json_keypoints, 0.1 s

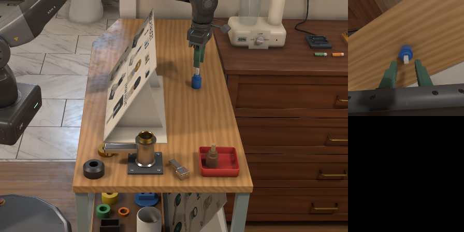R 679 312 104, 0 0 -100, -21 -98 0, 33. Base. Camera 833 -1473 1031, -11 83 -54, 99 16 5
{"arm": {"points": [679.3, 312.1, 223.6, 684.5, 337.6, 103.5, 673.4, 285.8, 103.7]}, "base": [0.0, 0.0, 0.000]}

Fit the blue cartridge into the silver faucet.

{"arm": {"points": [678.6, 312.1, 213.9, 683.4, 337.6, 93.8, 672.8, 285.7, 94.0]}}
